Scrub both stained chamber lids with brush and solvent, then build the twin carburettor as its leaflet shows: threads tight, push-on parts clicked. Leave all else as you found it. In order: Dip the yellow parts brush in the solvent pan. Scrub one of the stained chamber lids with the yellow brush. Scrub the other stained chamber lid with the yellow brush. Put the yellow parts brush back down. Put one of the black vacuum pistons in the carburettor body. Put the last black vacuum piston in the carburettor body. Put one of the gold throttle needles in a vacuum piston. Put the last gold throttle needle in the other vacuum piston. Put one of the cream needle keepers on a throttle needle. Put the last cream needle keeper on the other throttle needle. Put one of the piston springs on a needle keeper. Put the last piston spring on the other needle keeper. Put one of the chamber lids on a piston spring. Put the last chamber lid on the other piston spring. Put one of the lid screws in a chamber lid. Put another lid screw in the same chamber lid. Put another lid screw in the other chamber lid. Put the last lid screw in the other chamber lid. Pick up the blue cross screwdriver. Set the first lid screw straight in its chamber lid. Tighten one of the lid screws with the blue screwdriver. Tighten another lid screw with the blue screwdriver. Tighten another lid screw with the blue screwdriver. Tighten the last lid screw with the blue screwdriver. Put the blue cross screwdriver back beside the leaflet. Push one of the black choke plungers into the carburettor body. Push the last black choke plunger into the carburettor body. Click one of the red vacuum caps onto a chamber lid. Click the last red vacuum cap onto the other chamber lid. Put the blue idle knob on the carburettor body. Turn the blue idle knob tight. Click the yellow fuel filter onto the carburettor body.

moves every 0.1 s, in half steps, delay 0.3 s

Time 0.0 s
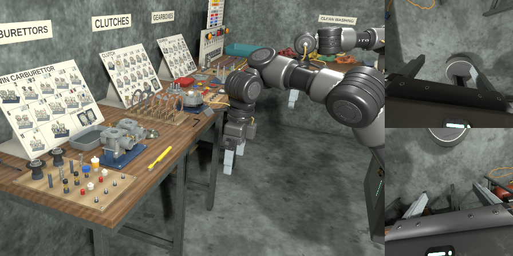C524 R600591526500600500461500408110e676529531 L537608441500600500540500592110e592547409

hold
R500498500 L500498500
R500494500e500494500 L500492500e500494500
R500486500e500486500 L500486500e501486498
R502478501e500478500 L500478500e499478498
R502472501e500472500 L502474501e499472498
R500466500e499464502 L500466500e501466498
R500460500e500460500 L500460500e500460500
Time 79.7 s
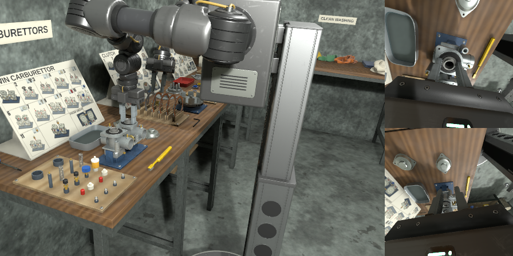C524 R472598561492594467597500477028e501517638 L450616522500600500593500464031e435519470

L499468496
L487466482
L474478461e487474461
L454490437
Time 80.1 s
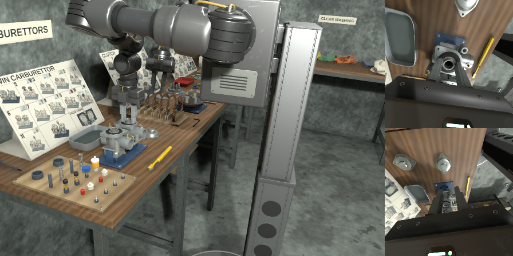C524 R472598561492594467597500477028e501517638 L450614522500600500593500464032e434517469

L437500415
L430510404
L428516404
L430522404e485508408
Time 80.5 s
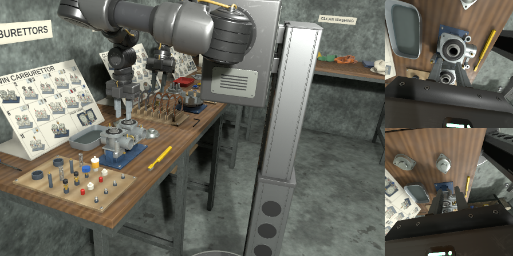C524 R472598561492594467597500477028e501517638 L443610512500600500593500464032e430513456

L432528405e490508412
L433534408e494514419
L435540410e498520429
L443550423
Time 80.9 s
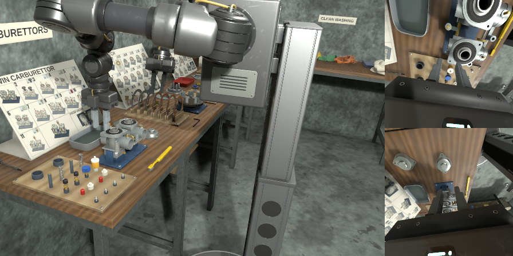C524 R472598561492594467597500477028e501517638 L428614492500600500593500464032e427515436

L457554441
L477548466
L491536487
L500520500
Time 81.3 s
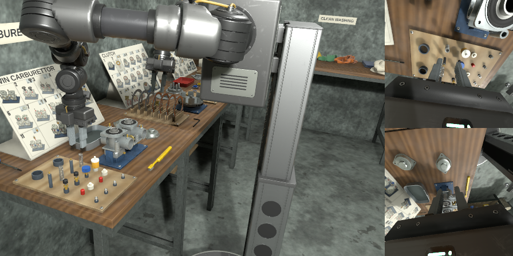C524 R472598561492594467597500477028e501517638 L415624474500600500593500464032e427521424

hold
hold
hold
L500498500500500500468
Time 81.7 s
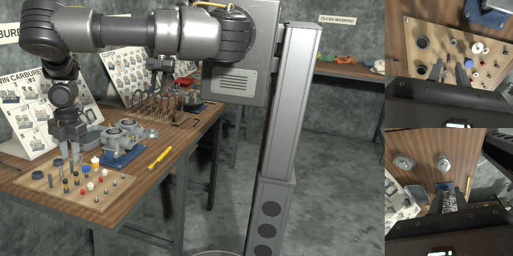C524 R472598561492594467597500477028e501517638 L413630471500600500593500464032e427525423

hold
hold
hold
hold
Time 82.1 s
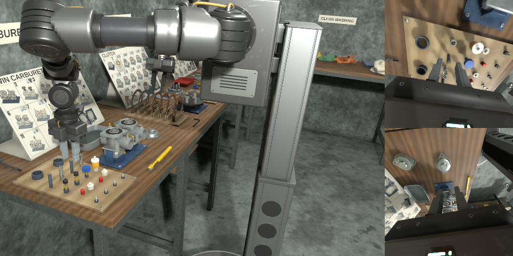C524 R472598561492594467597500477028e501517638 L413630471500600500593500464019e427524424

hold
L502486501
L502462501
L502438501
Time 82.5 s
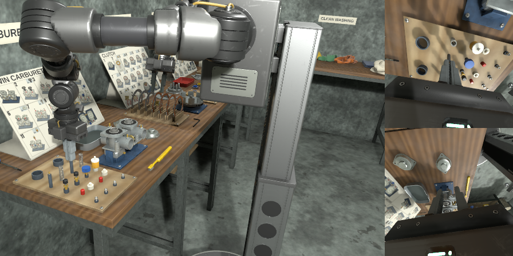C524 R472598561492594467597500477028e501517638 L413630471500600500593500464002e427524424

L502420499e505440491
L510420507
L524428524
L545434546
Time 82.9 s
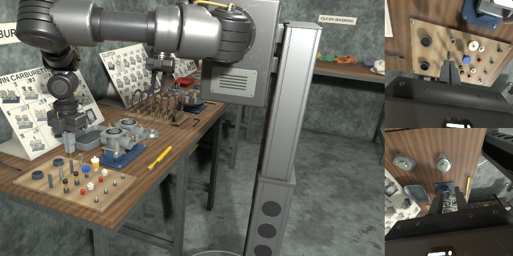C524 R472598561492594467597500477028e501517638 L413619471500600500593500464002e427516421

L562434564
L576440576
L584448583e507460575
L579464579
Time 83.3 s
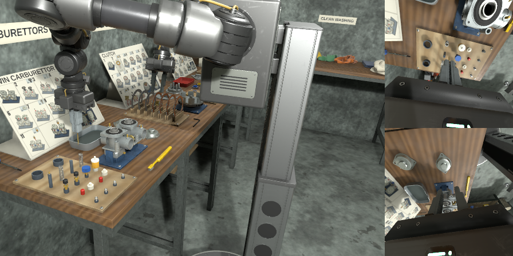C524 R472598561492594467597500477028e501517638 L422604480499600500593501464002e428506426

L569486570
L548508549
L524524524
L510528509
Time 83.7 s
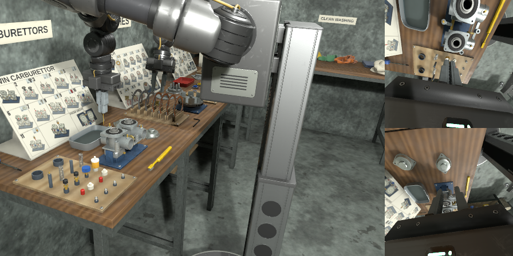C524 R472598561492594467597500477028e501517638 L438596496499600500593500464002e430501442

L502524501
L501522498
L501530498
L500536500
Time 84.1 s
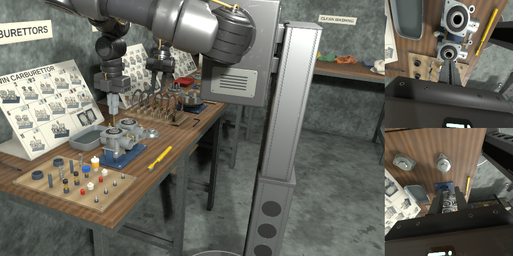C524 R472598561492594467597500477028e501517638 L442601500500600500593500464002e429505447

L499538502
L500538500
L500534500
L501524498
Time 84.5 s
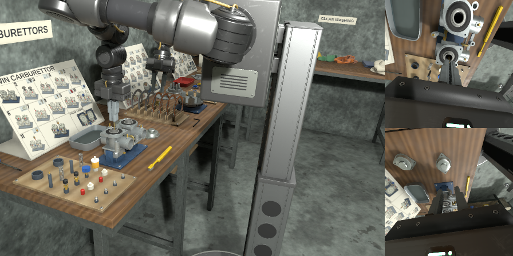C524 R472598561492594467597500477028e501517638 L442608500500600500593500464002e429511448

L500510500e501502504
L500502500
hold
hold
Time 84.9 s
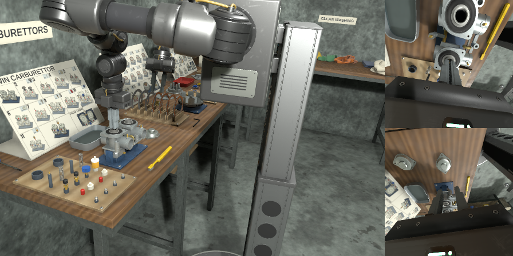C524 R472598561492594467597500477028e501517638 L441613500500600500593500464002e428514448

L501500498500500500515
hold
hold
hold
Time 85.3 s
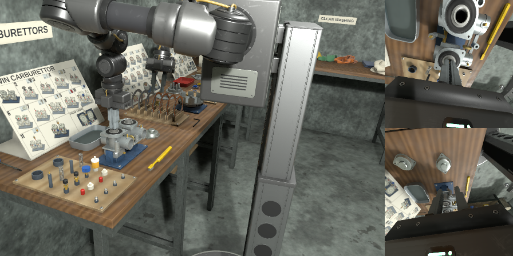C524 R472598561492594467597500477028e501517638 L441613500500600500593500464002e428514449

L497492495
L490478485
L473474463
L454480437
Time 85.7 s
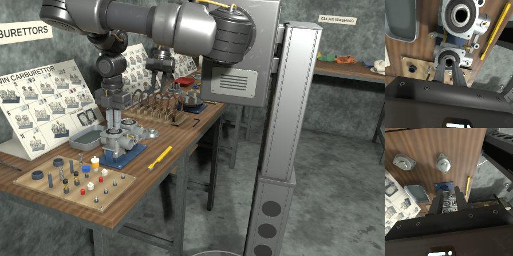C524 R472598561492594467597500477028e501517638 L441613499500600500593500464017e428514448

L435494414
L429506402e498496406
L425518399e502502407
L427526401e505512412
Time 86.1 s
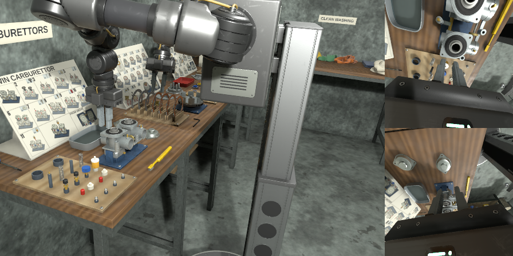C524 R472598561492594467597500477028e501517638 L433609488500600500593500464017e427510434

L429536402e507520419
L430542404e508524429
L436550412e508530446
L445558424e506538466
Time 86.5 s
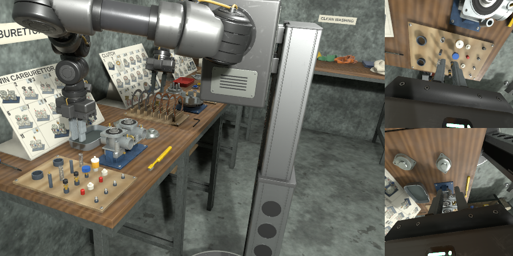C524 R472598561492594467597500477028e501517638 L417614467500600500593500464017e428512416

Re500496500 L461558447e502538478
L482548476e498532491
L495530494
hold
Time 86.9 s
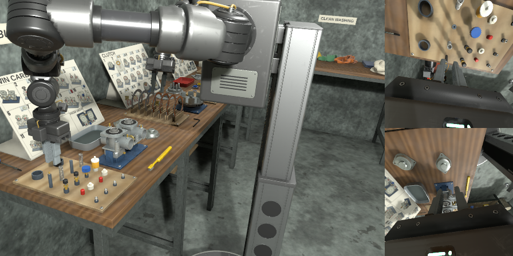C524 R472598561492594467597500477028e501517638 L405626451501600500593500464017e429520408

L501502502
hold
hold
L500500500500500500482
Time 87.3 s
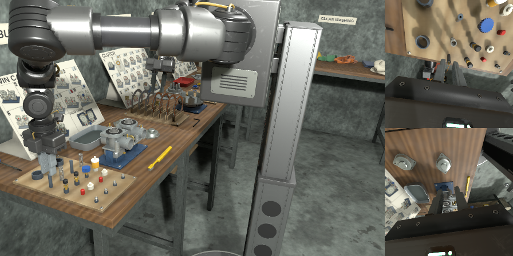C524 R472598561492594467597500477028e501516638 L405630450500600500593500464017e429523408

hold
hold
hold
hold
hold
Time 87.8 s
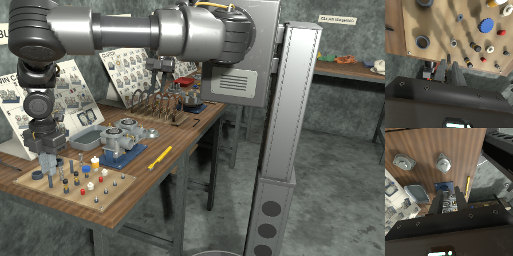C524 R472598561492594467597500477028e501516638 L405630450500600500593500464003e429523408

L500486500
L500460500
L500438500
L502424501
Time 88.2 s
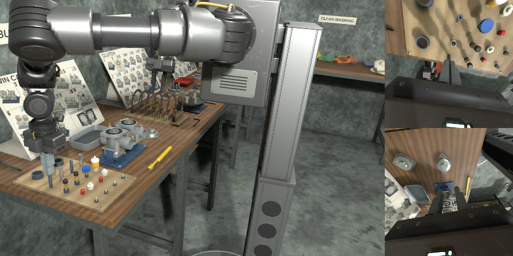C524 R472598561492594467597500477028e501516638 L405629450500600500593500464002e429522408

L507428510
L519446528e502462509
L534458554e497464532
L549458581
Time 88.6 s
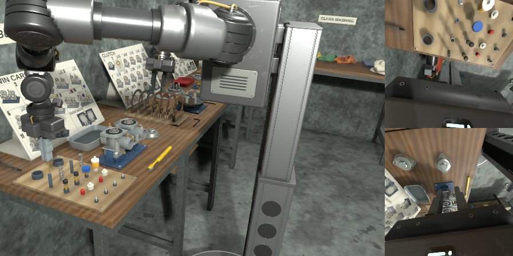C524 R472598561492594467597500477028e501516638 L405615451499600500593501464002e431513405

L561458597
L565460605
L565466605
L567468607e497478595
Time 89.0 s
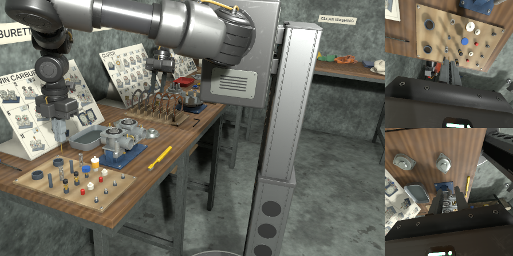C524 R472598561492594467597500477028e501516638 L415606466500600500593500464002e429507415

L567472605e502478599
L569474608e508484602
L570480608e513490606
L570482610e520494610
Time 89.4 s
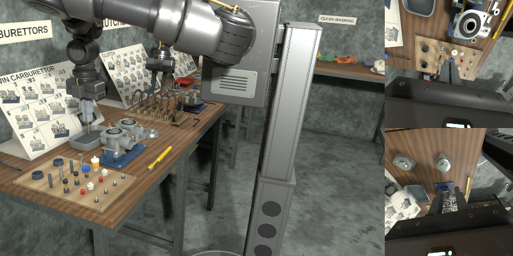C524 R472598561492594467597500477028e501516638 L429599488500600500593500464002e429502434

L565492605e523502605
L561504597e527510600
L547516574e523516578
L527524541
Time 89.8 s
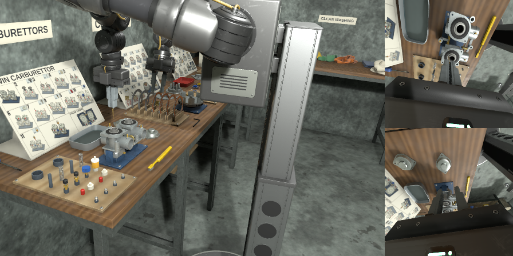C524 R472598561492594467597500477028e500516638 L443596511500600499593500464002e433501457

L510526515
L501522502
L501524498
L500530500
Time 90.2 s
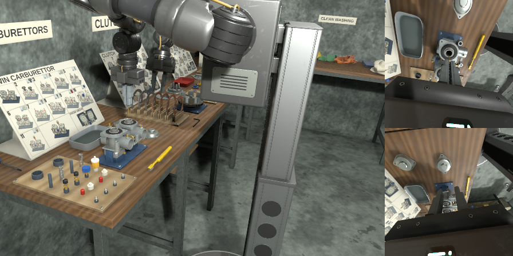C524 R472598561492594467597500477028e501516638 L450600522500600500593500464002e436505468

L499534502
L500538500
L500538500
L501536498
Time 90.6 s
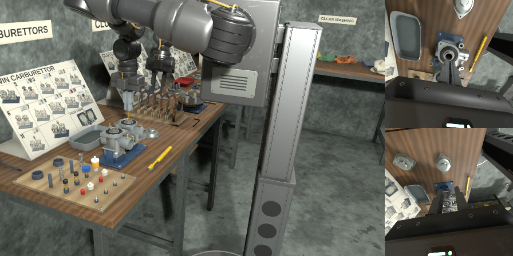C524 R472598561492594467597500477028e501516638 L450606522500600500593500464002e435510469

L501524498
hold
hold
hold
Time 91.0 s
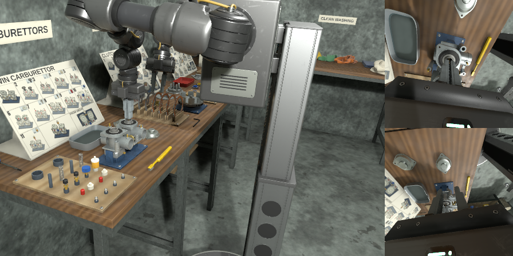C524 R472598561492594467597500477028e501516638 L450613522500600500593500464002e435515470

L500500500500500500523
hold
hold
hold
hold
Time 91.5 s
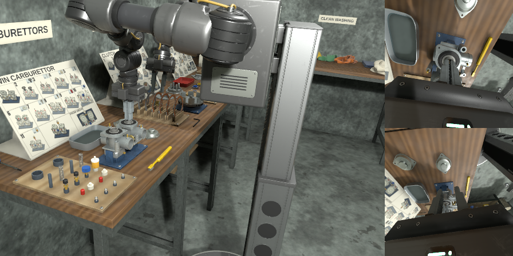C524 R472598561492594467597500477028e501516638 L450614522500600500593500464003e435515470

hold
L498492493500496500500
L495478482500490500500
L491472458500478500500
L486482427500464500500e477482431
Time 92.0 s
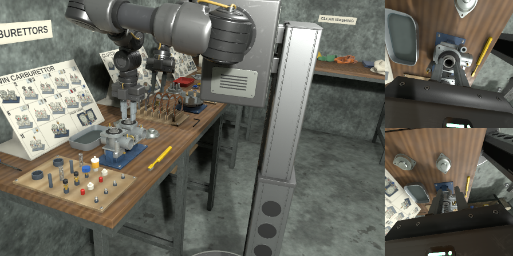C524 R472598561492594467597500477028e501516638 L450613522500600500593500464025e435515470

L479498402500454500500
L473514386500450500500
L474530382501450498500
L474540382501452498500e482528384
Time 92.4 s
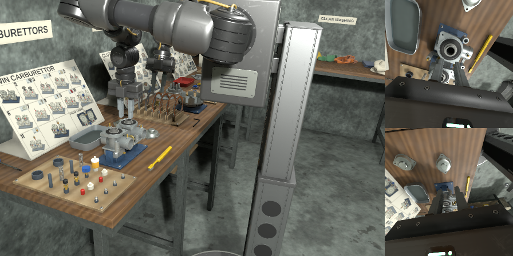C524 R472598561492594467597500477028e501517638 L448609511500600500599500483025e430512456

L478550391500454500500
L479558400500454500500
L485560423498464499500
L491550454498480499500
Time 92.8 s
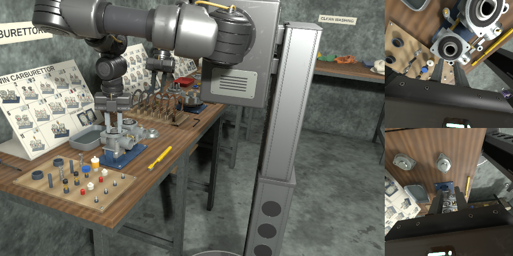C524 R472598561492594467597500477028e501516638 L442616486500600501598500519025e426518432

L497534482500492500500
L499516496
hold
hold
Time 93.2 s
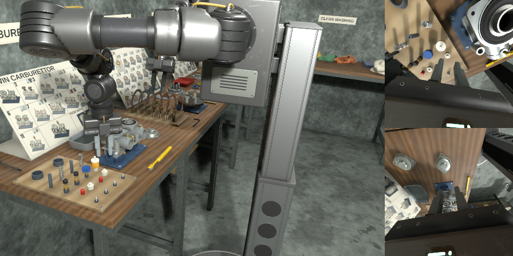C524 R472598560492594467597500477028e501516638 L439627472500600500592500540025e427527422

hold
L499520498500500500488
L501540498
L502544501
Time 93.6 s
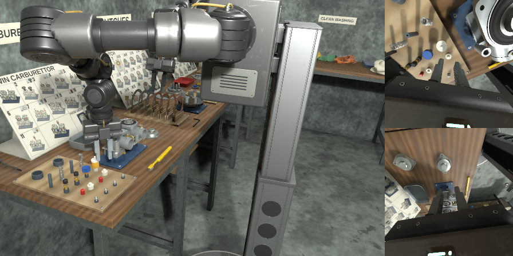C524 R472598561492594467597500477028e501516638 L439628472500600500591500540025e427527421

L500536500
L500530500e502518509
L500524500
L502514501
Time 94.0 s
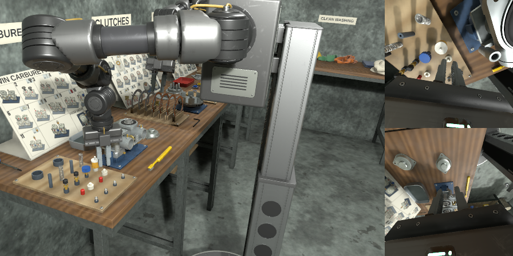C524 R472598561492594467597500477028e501516638 L439636472500600500591500541013e427534422

hold
hold
L500502500500500500486
hold
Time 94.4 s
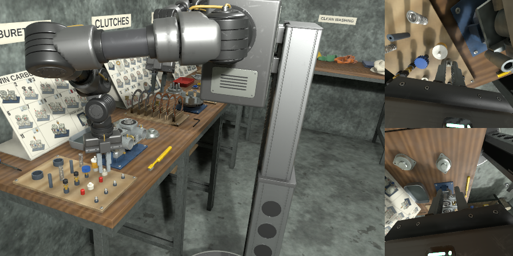C524 R472598561492594467597500477028e501516638 L439640472500600500591500541013e427536423

hold
hold
hold
hold
L500490500
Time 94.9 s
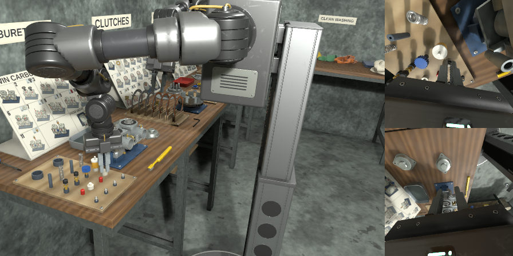C524 R472598561492594467597500477028e501516638 L439640472500600500591500541007e427536423

L500470500500502500500
L501444511500510500500
L503418524500522500500
L505408541500536500500
L506406558498548499500e498420556
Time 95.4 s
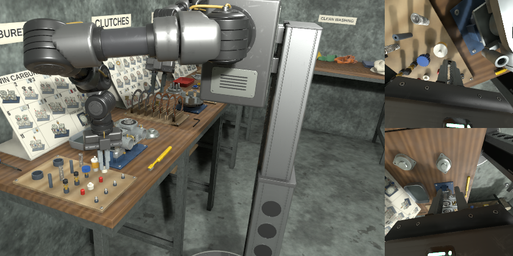C524 R472598561492594467597500477028e501516638 L439634473500600500593500538007e427531423

L506414573498556499500e503422574
L507422583500562500500
L507444581500562500500
L504466570500556500500
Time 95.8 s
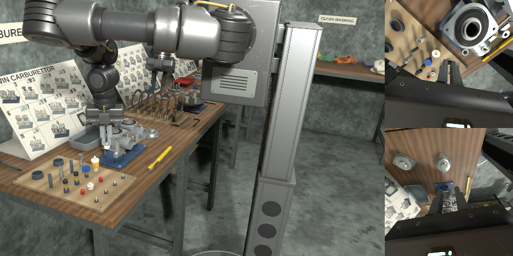C524 R472598561492594467597500477028e501516638 L440615484500600500600500506007e427515433

L504490549500540500500
L502508528500522500500
L500520508
L499520502502502501500
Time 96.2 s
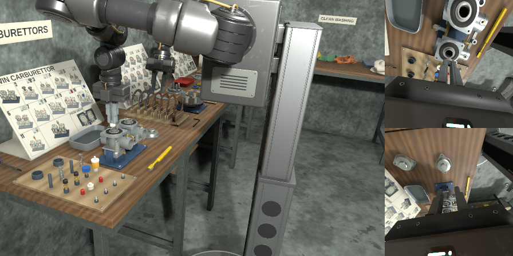C524 R472598561492594467597500477028e501516638 L442606499500600500595500467007e429509447

L500520500
L501526498
L500522500
L500510500
